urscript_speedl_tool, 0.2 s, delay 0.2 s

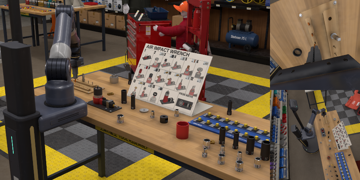R -380 758 2453, 0 100 0, 68 0 73, 2. Base. Camera 833, 0 33 95, 100 0 0

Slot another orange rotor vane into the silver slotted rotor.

speedl(in_tool([-0.080, -0.029, -0.140, -0.01, 0.01, 0.11]), a=5)
rq_move(254)
set_base([0.000, 0.000, 0.00])
